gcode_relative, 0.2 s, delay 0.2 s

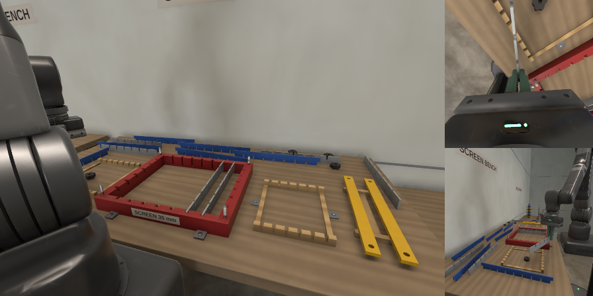R 279 257 114, -1 -1 -100, 88 -48 -1, 4. Base. Camera -61 -279 345, 88 30 -36, 31 -95 -2

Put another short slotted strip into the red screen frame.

G91 G1 X29.9 Y-42.6 Z-2.3 A-0.4 B0.5 C-19.5 S0.0
